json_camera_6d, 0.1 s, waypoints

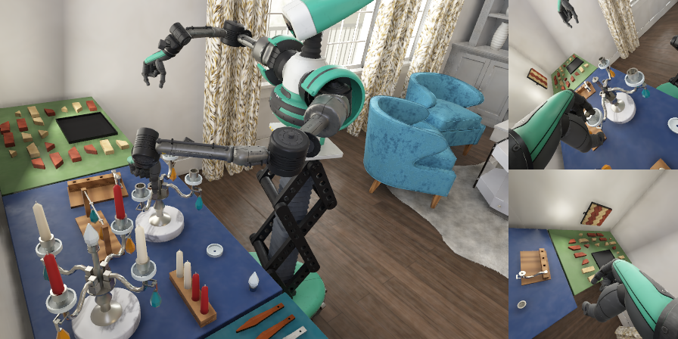R -389 -335 1379, -10 87 48, -95 -22 20, 24, tips 15 20 124, 15 74 125, 6 44 74, -10 41 66, -22 40 59. L -287 40 1004, -7 81 59, 39 56 -73, 23, tips 15 -20 124, 15 -74 126, 7 -43 74, -10 -40 66, -21 -39 59. Base. Camera 891, 9 -85 -52
{"right": {"position": [-0.389, -0.335, 1.379], "rotation": [-0.282, 0.437, -0.854, -0.954, -0.220, 0.203], "gripper": 0.024, "thumb": [0.015, 0.020, 0.124], "index": [0.015, 0.074, 0.125], "middle": [0.006, 0.044, 0.074], "ring": [-0.010, 0.041, 0.066], "little": [-0.022, 0.040, 0.059]}, "left": {"position": [-0.287, 0.040, 1.004], "rotation": [0.920, -0.179, 0.349, 0.387, 0.564, -0.730], "gripper": 0.023, "thumb": [0.015, -0.020, 0.124], "index": [0.015, -0.074, 0.126], "middle": [0.007, -0.043, 0.074], "ring": [-0.010, -0.040, 0.066], "little": [-0.021, -0.039, 0.059]}, "base": [0.000, 0.000, 0.000]}

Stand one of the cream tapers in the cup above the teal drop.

{"right": {"position": [-0.388, -0.334, 1.379], "rotation": [-0.280, 0.436, -0.855, -0.955, -0.219, 0.201], "gripper": 0.025, "thumb": [0.015, 0.020, 0.124], "index": [0.015, 0.074, 0.125], "middle": [0.006, 0.044, 0.072], "ring": [-0.010, 0.041, 0.066], "little": [-0.021, 0.040, 0.059]}, "left": {"position": [-0.238, 0.068, 0.984], "rotation": [0.933, -0.135, 0.332, 0.350, 0.549, -0.759], "gripper": 0.024, "thumb": [0.015, -0.020, 0.124], "index": [0.015, -0.074, 0.126], "middle": [0.007, -0.043, 0.075], "ring": [-0.010, -0.040, 0.066], "little": [-0.021, -0.039, 0.059]}, "base": [0.000, 0.000, -0.001]}
